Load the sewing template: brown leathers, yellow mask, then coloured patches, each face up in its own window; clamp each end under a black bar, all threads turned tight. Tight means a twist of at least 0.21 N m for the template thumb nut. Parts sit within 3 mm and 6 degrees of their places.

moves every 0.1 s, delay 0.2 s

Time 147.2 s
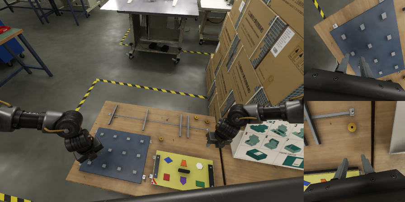C551 R585692323500600499600500495039e628580306 L428680301500600500576500565031e375579299 E494552

R509510539500496500500
R505512523
R502513508
R500509500
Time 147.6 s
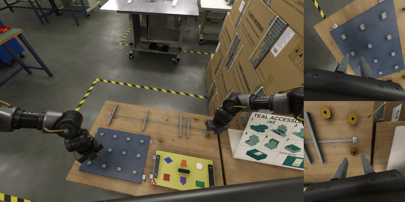C551 R589695341500600499600500500039e622580312 L428680301500600500576500565031e375579299 E494552

hold
hold
hold
R500508499
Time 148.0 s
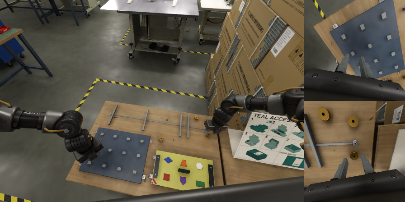C551 R589698342500600499600500500039e619583313 L428680301500600500576500565031e375579299 E494552

R500515499501500500500
R500519499e491510502
R500516500
R500510500
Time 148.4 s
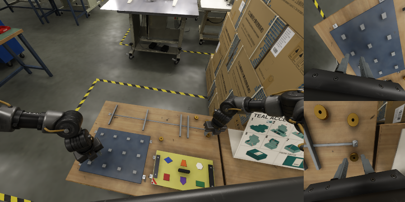C551 R590702342500600500600500500039e618585313 L428680301500600500576500565031e375579299 E494552

R500504499
hold
R499500500500500500479
R500500500
hold
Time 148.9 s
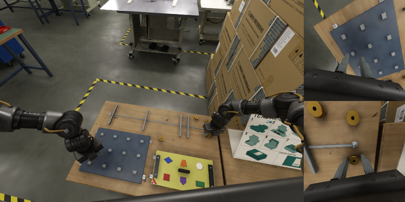C551 R590706342500600500600500500039e616588313 L428680301500600500576500565031e375579299 E494552

hold
hold
hold
hold
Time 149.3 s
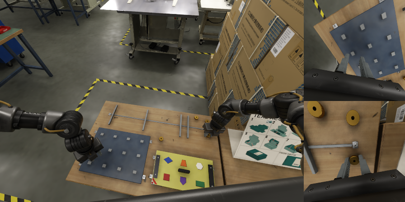C551 R590706342500600500600500500027e616588313 L428680301500600500576500565031e375579299 E494552

hold
R500492500500499500500
R499484497500495500500
R497481484500482500500
R494483467500468500500
R490485452500457500500
R489486443499452500500
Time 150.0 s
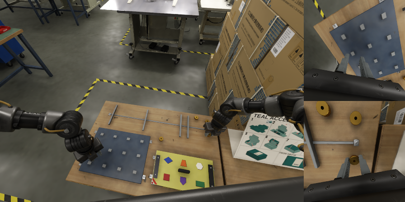C551 R589701339500600500599500511027e619584313 L428680301500600500576500565031e375579299 E494552

R488487440499450500500e518497485
R488488439499449500500e518504481
R488489438500449500500e515507481
R488489439500449500500e511508484
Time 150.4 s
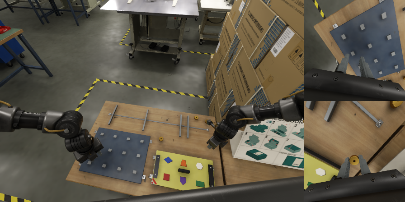C551 R585695319500600500573500568027e626579309 L428680301500600500576500565031e375579299 E494552

R488492438499448500500e509514483
R488494441499449500500
R489496446499454501500
R490499454500460501500e502519484
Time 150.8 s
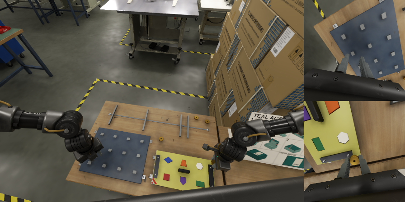C551 R580691294501600500510500599027e631583301 L428680301500600500576500565031e375579299 E494552

R494506471500472500500e502518485
R498510487500484500500e501513489
R500508498
R500504500
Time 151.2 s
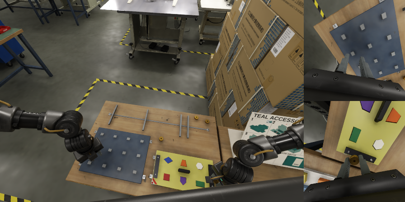C551 R576691275500600500456500590027e632591296 L428680301500600500576500565031e375579299 E494552

hold
hold
hold
R497500495
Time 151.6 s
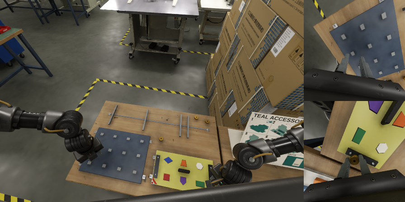C551 R576693275500600500451500587027e632592294 L428680301500600500576500565031e375579299 E494552

R495500491
R494502490
R495504492
R497506495
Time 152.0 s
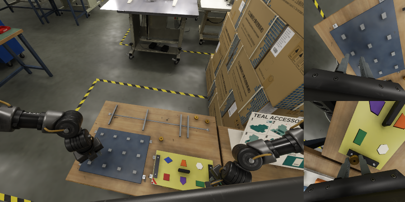C551 R575693273500600500451500587027e631593294 L428680301500600500576500565031e375579299 E494552

R499506498
R500504500
hold
hold
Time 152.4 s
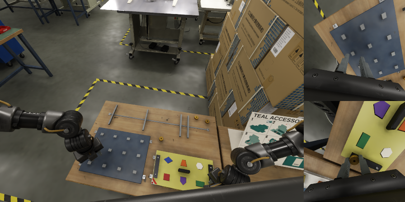C551 R574695271500600500451500587027e630596294 L428680301500600500576500565031e375579299 E494552

R500500500500523500500
R500500500500547500500
R500500500500560500500
R500500500500561500500e501502496
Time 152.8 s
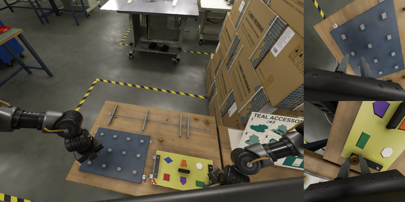C551 R574695271500600500460500592027e630596293 L428680301500600500576500565031e375579299 E494552

R500500500500562500500
R500500500500561500500
R500501500500561500500
R500501499500562500500
